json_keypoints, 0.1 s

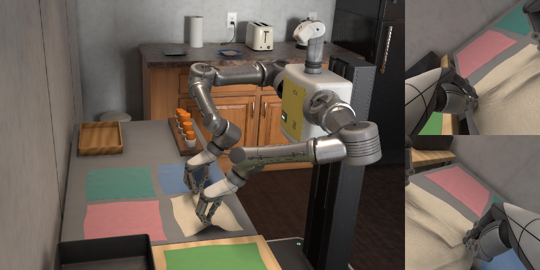R 546 196 47, 1 0 -100, 100 0 1, 0, tips 19 51 131, 27 55 136, 5 56 133, -11 51 132. L 536 389 47, 1 0 -100, -100 0 -1, 0, tips 21 -61 131, 26 -74 136, 6 -68 132, -11 -69 131. Base. Camera 862 1627 853, -21 -90 -38, -98 22 3
{"right": {"points": [544.6, 195.9, 167.2, 536.0, 196.0, 47.1, 556.0, 195.9, 47.3], "thumb": [18.9, 51.0, 130.5], "index": [27.0, 54.7, 135.9], "middle": [5.4, 56.4, 133.5], "ring": [-11.3, 51.4, 131.7]}, "left": {"points": [534.8, 389.4, 166.7, 526.4, 389.3, 46.6, 546.4, 389.3, 46.9], "thumb": [20.6, -61.3, 130.9], "index": [26.3, -74.4, 135.6], "middle": [5.7, -68.0, 132.4], "ring": [-10.8, -69.0, 131.0]}, "base": [0.0, 0.0, 0.000]}

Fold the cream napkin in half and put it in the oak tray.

{"right": {"points": [544.5, 195.0, 172.9, 535.9, 195.1, 52.8, 555.9, 195.0, 53.0], "thumb": [21.7, 78.3, 114.8], "index": [18.0, 30.0, 122.9], "middle": [5.5, 49.6, 130.0], "ring": [-11.3, 52.1, 131.6]}, "left": {"points": [535.6, 389.4, 172.8, 527.1, 389.3, 52.6, 547.1, 389.3, 52.9], "thumb": [23.4, -89.5, 113.1], "index": [22.6, -50.1, 127.3], "middle": [5.9, -65.6, 131.4], "ring": [-10.9, -68.9, 131.1]}}
